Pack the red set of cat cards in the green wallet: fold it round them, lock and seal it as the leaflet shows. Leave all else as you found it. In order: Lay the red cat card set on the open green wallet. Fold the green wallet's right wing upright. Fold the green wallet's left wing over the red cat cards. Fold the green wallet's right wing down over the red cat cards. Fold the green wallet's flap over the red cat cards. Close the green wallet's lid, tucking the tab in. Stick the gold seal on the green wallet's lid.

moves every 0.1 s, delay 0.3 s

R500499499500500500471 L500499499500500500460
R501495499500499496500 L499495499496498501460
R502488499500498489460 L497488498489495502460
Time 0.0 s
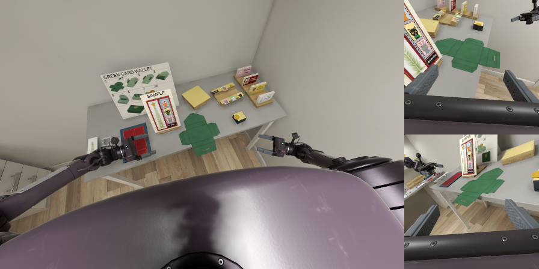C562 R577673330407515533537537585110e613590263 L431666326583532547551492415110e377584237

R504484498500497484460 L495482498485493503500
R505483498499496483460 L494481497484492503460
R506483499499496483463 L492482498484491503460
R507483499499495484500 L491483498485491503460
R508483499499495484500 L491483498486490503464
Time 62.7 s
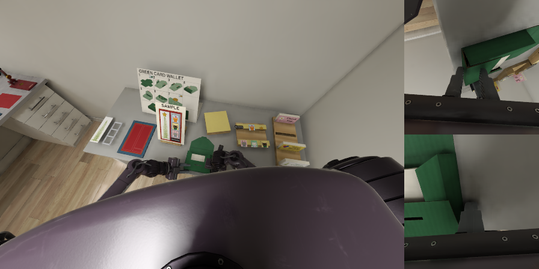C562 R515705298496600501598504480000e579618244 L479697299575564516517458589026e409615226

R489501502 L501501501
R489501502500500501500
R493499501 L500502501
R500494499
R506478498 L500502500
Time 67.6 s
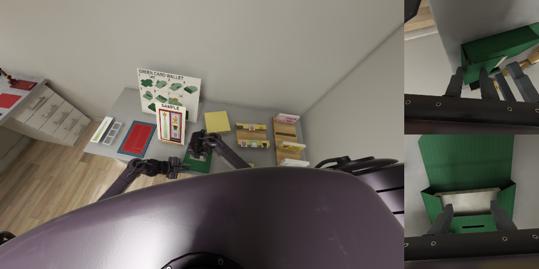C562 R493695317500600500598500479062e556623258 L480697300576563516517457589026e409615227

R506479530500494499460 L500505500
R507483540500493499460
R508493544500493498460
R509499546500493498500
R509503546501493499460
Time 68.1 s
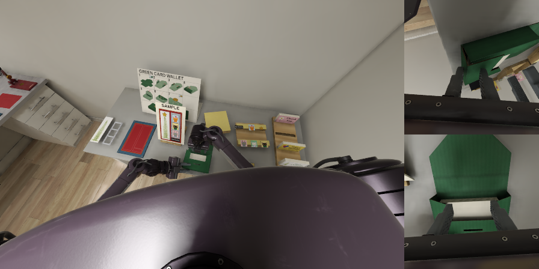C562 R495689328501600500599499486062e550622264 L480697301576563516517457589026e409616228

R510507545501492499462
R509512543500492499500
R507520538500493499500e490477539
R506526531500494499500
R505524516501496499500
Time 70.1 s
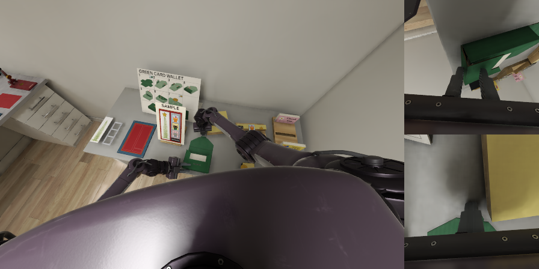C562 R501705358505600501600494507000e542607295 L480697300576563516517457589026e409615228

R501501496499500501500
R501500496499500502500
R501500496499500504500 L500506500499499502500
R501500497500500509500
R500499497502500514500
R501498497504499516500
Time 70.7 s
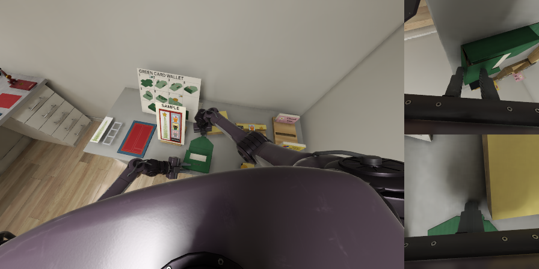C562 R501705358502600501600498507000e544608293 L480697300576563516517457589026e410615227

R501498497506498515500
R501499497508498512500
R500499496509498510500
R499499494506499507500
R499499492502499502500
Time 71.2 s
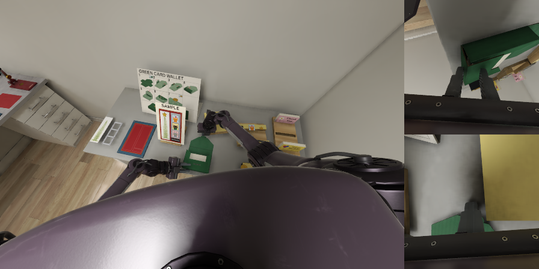C562 R501705358477597511597522510000e555614285 L480697300576563516517457589026e409615227

R498500491498500495500
R498501489495501490500
R498501490495500493500
R499502492
R500503494499500499500
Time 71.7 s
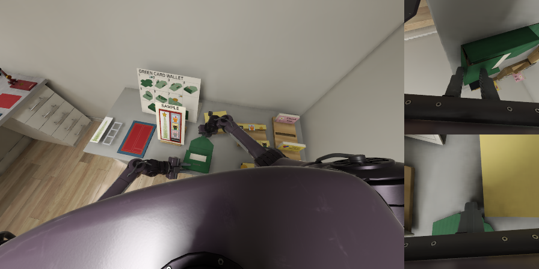C562 R500703357478596516597520510000e557616281 L480698300576563516517457589026e409615227

hold
R501502499499500500500
hold
hold
hold
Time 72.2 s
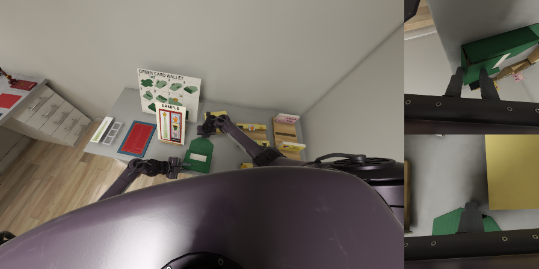C562 R500704356481597514598518510000e557616282 L480697301576563517516457589026e409616228

hold
R501500496496501494500
R501501493492502488500
R500503492491501487500
R500503493492501489500
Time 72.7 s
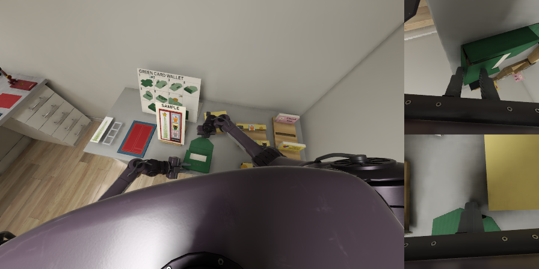C562 R500704355484598511599515508000e555615283 L480697300576563517517457589026e409615228

R501500500495501492500
R502497506498500494500
R503499509500500496500
R502503507500500498500
R501504502500500500500
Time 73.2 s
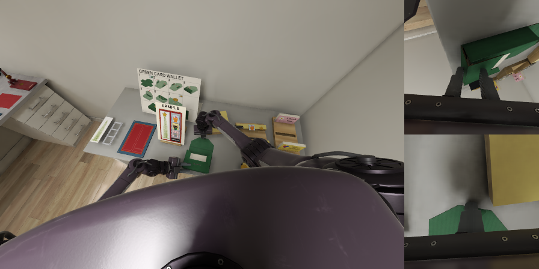C562 R501704354503600500600497506000e546611291 L480697301576563517516457589026e410616228

R500501498500500503500
R500500496500500509500e509508490
R500500497499500515500e513509489
R500499497499500518500
R500499497499500518500
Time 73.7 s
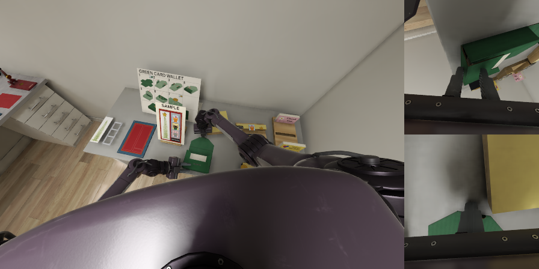C562 R501705355499600500600501506000e546611291 L480698300576563516517457589026e410615227

R500498497499502518500
R500497497499504518500
R500496497499506517500
R501495496500508517500
R501492495500509517500
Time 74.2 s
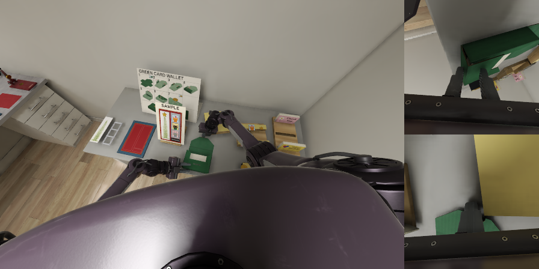C562 R501704355465594500594535502000e552614286 L480697300576563516517457589026e409615227

R501489493500510516500
R500483491501511513500e503512470
R499479488501510510500
R501478483500506505500
R503479479499501502500
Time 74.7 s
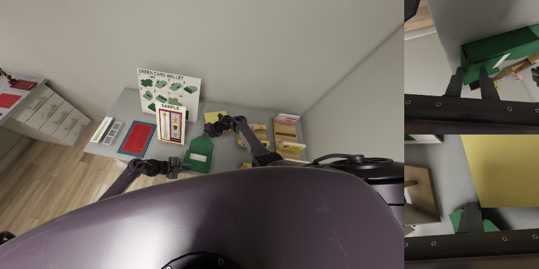C562 R500698354440580511579561487000e556618275 L480697300576563516517457589026e409615227

R502484476495500501500
R501491475490500502500
R501507477486499503500
R501522482485499503500
R500528487488499503500e495495520
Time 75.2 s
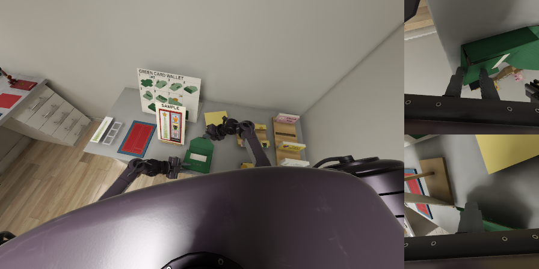C562 R501688344436576510574564479000e557622264 L480697301576563517517456589026e409616228

R498534484491499502500
R496538478494499500500
R496519493
R499507495 L499506499
R500502495
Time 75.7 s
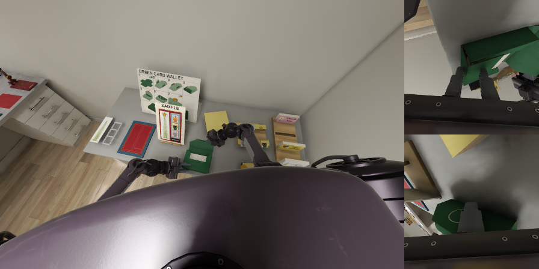C562 R500702336433574494571562467000e556619273 L480697300576563517516457589026e409615228

R500501494
R499500493
R499498494
R499496494
R499494493
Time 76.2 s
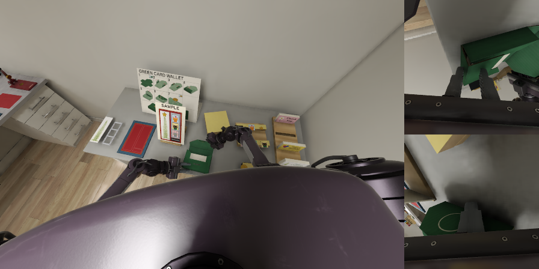C562 R500703335433574496571563467000e556620270 L480697300576563517516457589026e409615227

R498493491
R498492489501499499500
R498492489502499499500
R498495494502500500500
R499498498
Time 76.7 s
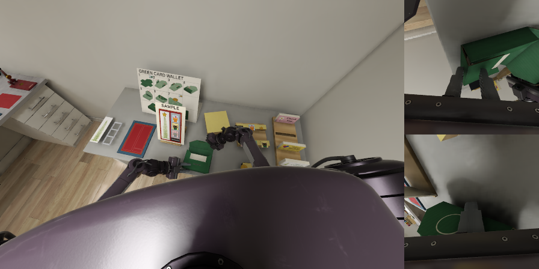C562 R500700332433574496571562468000e556621265 L480697300576563517517457589026e409615227

hold
hold
hold
hold
R501495496505500499500 L499504499
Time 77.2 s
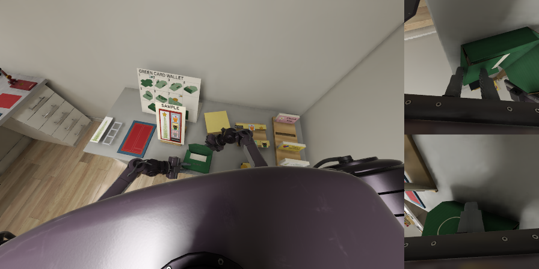C562 R499699331433575498571563469000e556622263 L480697301576563517516457589026e409615228

R501491494509501498500 L499503499
R500489492510501498500 L499503498
R499488493509501498500
R498491493509500498500e499500475 L499503497
R498494493508500498500
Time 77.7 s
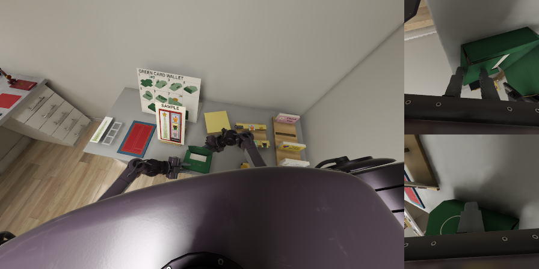C562 R499696329435576506573564475000e557623253 L480697300576563517517457589026e409615227

R498497492505500499500
R498500492 L499503497
R498502492
R498504492
R498505493
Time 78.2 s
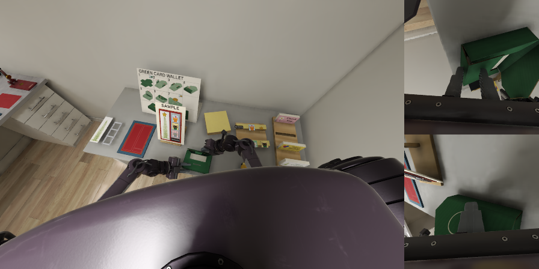C562 R499693325438577515575564482000e558622242 L480697300576563517516457589026e409615227

R499504493
R498503491
R497503488
R497502489
hold
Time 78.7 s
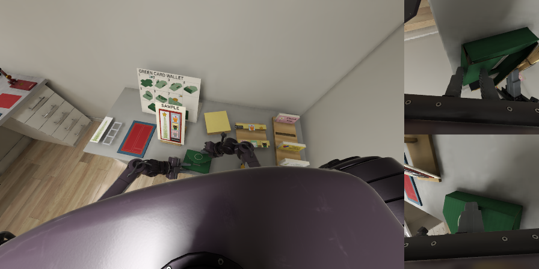C562 R498694322438577516574564482000e558622239 L480697300576563517517457589026e409615227

hold
hold
R499500490500502500500
R497499482500503500500 L499502499
R496500478500502500500e496495479
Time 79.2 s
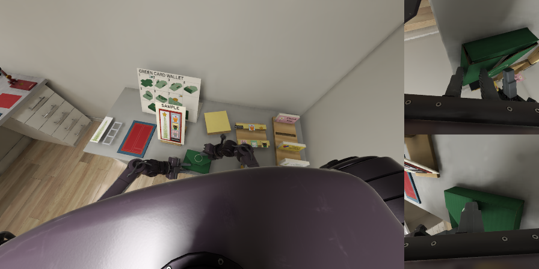C562 R497695320437577515574564482000e558622238 L480697300576563517517457589026e409615227

R495500480 Le504502500
R496500484
R497501490
R499502494
R499502496
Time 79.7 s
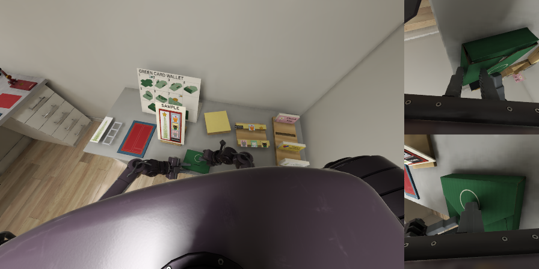C562 R495695311438577517574564480000e557619228 L480697300576563517516457589026e410616227

R500504496
R500504496
hold
R500503497
hold
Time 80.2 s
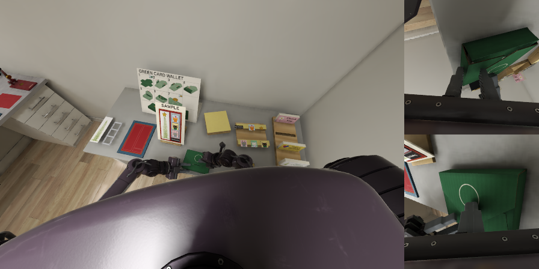C562 R495695309438576518574565480000e557619226 L480697300576563516517457589026e410616226

hold
R500504497 L494498499
R500505497 L485494500499500501500
L471495508495501501500
L462500516490502502500
R500505497 L472507521486502503500
L490511521485503504500
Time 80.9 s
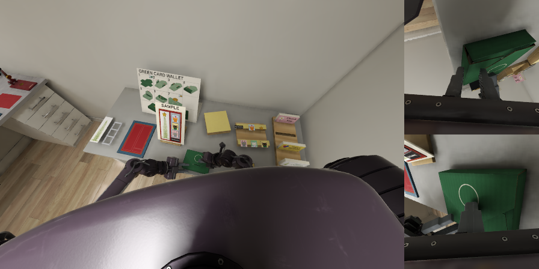C562 R495696309438576518573565480000e557619227 L475696300575564515517459590025e406614229

L505511518486503504500
L511509512488502503500
L513506505493502502500
L511503500498501501500
L509501497
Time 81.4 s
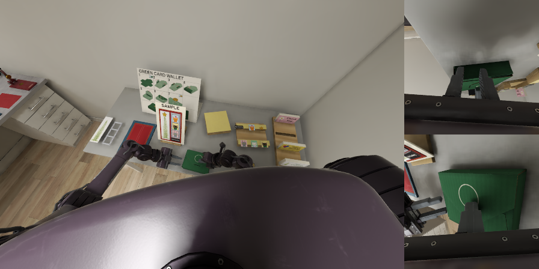C562 R495696309438576518574565480000e558619226 L467700311572570495523484596025e413611255

L506499497
L500496500
L493494502
L492496502
hold
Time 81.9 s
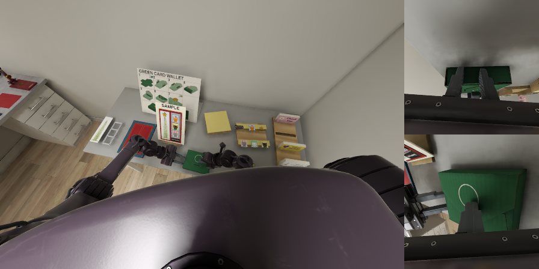C562 R495696309438576518574565481000e558619226 L471702311570571491524488596025e415611257

hold
hold
R500498497 L499492497
R502491497500500498510 L497484495501500501527
R514481498505502494500 L488472498505503504500
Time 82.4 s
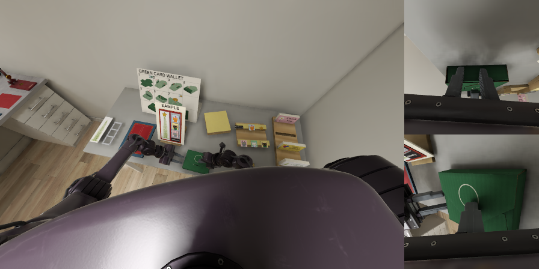C562 R495696309438576518574565481000e558619226 L468700312571570491524488596025e414611257

R527474497509503490521e512486471 L479462502508506507540
R537477495511503487500e517482468 L471460506510507509540e468482492
R542483495511503486531e521480470 L465465509510508510540e464474500
R544487495511503486500e523478473 L460470511510508510540e468473503
R545490496510503486517e522477476 L458476512509508509532e472473504
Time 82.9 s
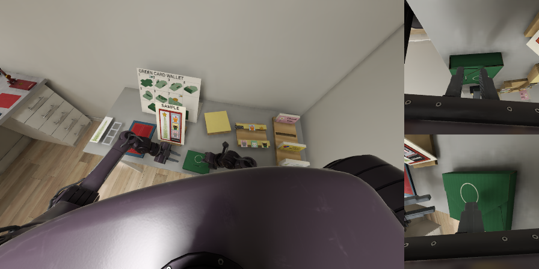C562 R503687308447581526580558484003e563613214 L461687312564576494531482593027e401607249

R546491495510504486500e520476478 L458488512508508510500e480477505
R546492494510504486510e517476480 L461500510508508509500
R547494493510503485500e514477482 L477503505505505506500
R548496493509503484500e510480485 L493501501
R548499493509503484500e506483487
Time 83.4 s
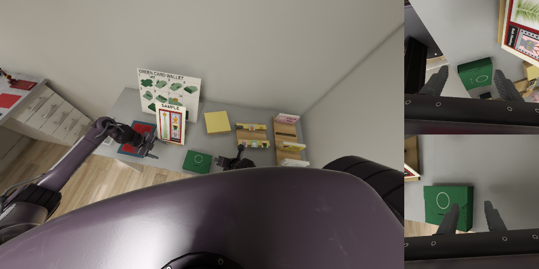C562 R527681305472585545592537488049e575600201 L438675319548588500549473583080e388594250

R547501494509504485500e505487491
R543509494508504484500e511493500
R537515495507503485500e515500508
R523511497504502491500e509502507
R508503498e502502503
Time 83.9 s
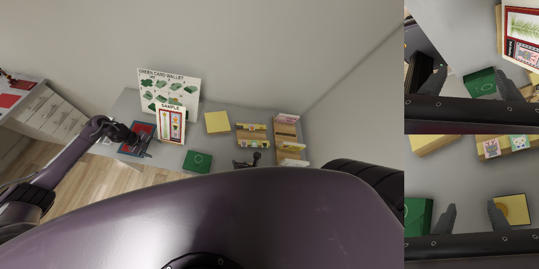C562 R553680302500580560598511486052e581591195 L434676320545589501552473581080e387594251

R501500499500501499500e500501501
hold
hold
hold
hold
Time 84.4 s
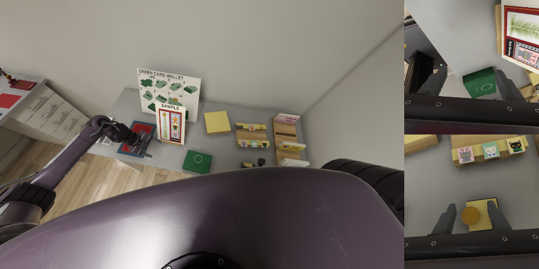C562 R561684300510577563599500484052e583592197 L434676320545589501552473581080e387594250

R501500500
L501499499
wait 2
R498512499e507507510
R496523499500500500497e513512519
R498522499e508511515
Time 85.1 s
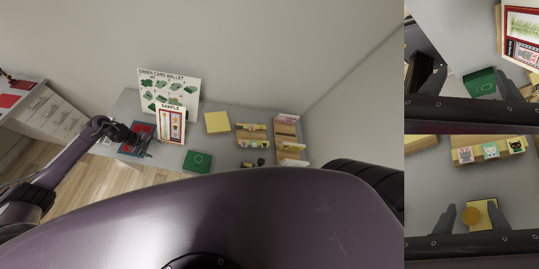C562 R561684301511577563599500484052e583592197 L434676320545589501552473581080e388594250

R500516499
R500510498 L501499499
R500506498
R500503499
hold
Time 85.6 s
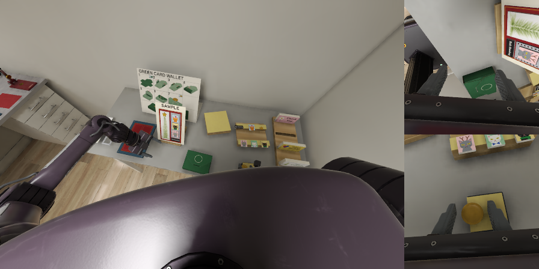C562 R560693300511577563599500484050e586597203 L434676320545589501552473581080e387594250

L501500500
R501502499500500501483
hold
R500502499
hold
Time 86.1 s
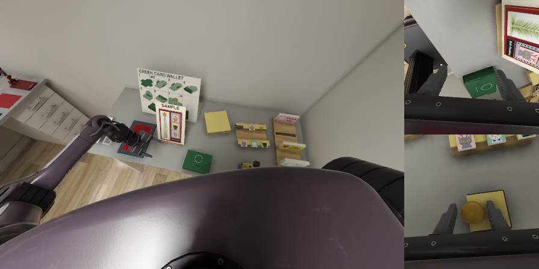C562 R560694301511577563599499483042e586597204 L434676320545589501552473581080e388594251

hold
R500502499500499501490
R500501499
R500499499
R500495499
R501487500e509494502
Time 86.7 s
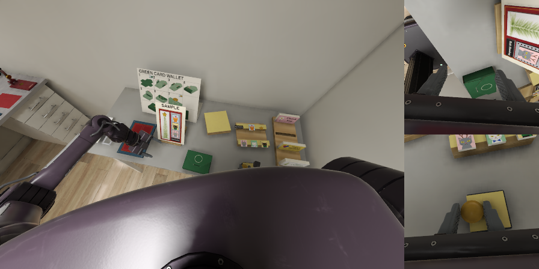C562 R560694301510576564599500484038e586597204 L434676320545589501552473581080e388594251

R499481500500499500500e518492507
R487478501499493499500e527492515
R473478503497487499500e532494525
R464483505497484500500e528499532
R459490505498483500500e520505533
